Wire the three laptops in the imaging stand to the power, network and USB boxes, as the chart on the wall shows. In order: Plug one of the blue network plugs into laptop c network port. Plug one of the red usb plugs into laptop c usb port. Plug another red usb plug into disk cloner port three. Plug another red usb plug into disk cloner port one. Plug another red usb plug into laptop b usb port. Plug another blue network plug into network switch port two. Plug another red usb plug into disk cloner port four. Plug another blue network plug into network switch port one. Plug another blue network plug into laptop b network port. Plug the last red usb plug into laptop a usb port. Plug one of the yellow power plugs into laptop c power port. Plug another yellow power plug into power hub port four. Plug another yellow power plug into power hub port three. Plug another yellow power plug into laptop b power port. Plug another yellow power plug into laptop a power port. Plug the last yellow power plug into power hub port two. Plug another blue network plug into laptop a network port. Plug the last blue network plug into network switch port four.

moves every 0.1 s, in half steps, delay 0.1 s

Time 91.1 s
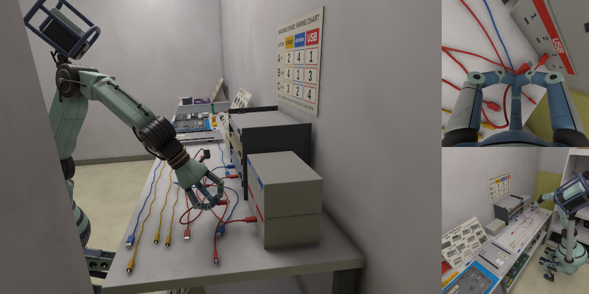C518 R493595417556583498534475410001t500492633i506503630m493506633e390508462

R536528545503480497500i494496496m510492492
R537522533503486497500t500505496i496498498m507493494
R535514521501490496500
R529508509t500506496
R516502503
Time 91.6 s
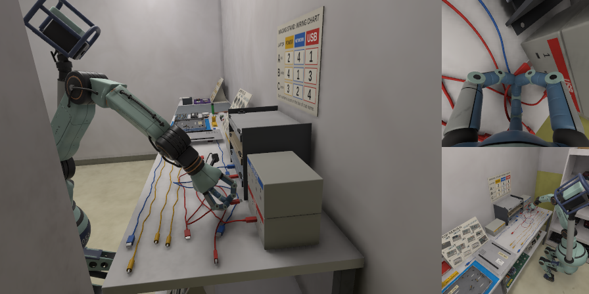C518 R502601427557582507547475415001t500491633i506503630m493506634e397513461

hold
hold
hold
R501500498
R506500499
R510498500500502500500
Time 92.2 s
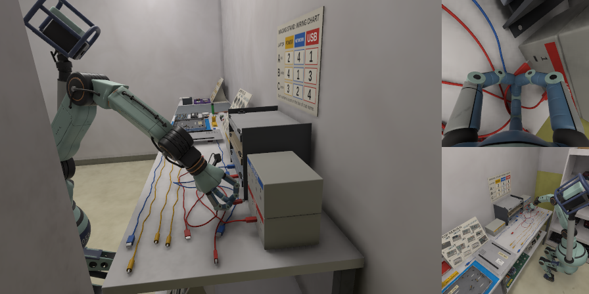C518 R504601427558581508547475415001t500492633i506504630m493506634e398514460

R512498502
R512498502500502500500
R510502500500502500500
R507504498
R507506495
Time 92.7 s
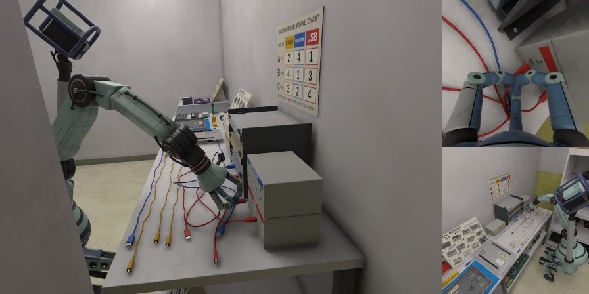C518 R506601427558582507545475415001t500492633i506504630m493506634e400515460

R507508495
R506506499500502500500
R506500505500506500500
R508496506500508500500
R511496506500510500500i495497497m509493493
